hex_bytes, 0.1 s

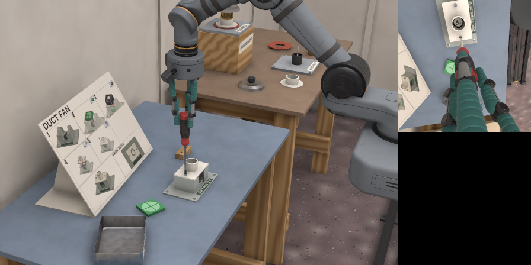R -27 732 1521, 0 100 1, 98 0 18, 31. Base. Camera 1792, 1 45 89, 100 -2 0

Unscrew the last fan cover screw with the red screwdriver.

7F98068008117F653CFFB800800800
